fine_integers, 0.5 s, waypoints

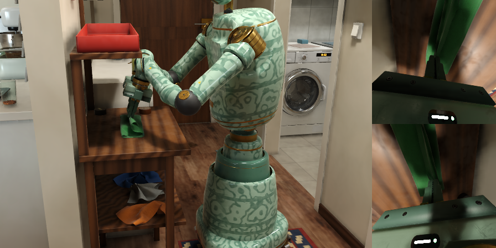R 508 -50 859, 31 1 -95, 95 1 31, 1. L 514 78 857, 32 0 -95, -95 0 -32, 2. Base. Camera 572 1622 1324, -17 -93 -31, -98 18 0
50839,-4991,85883,20466,20615,3386,137,51351,7800,85749,-20480,20417,-3407,173,0,0,0

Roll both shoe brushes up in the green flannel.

55527,-4959,84197,21407,21533,1715,0,55252,7830,84216,-21501,21438,-1663,142,6,-6,-1
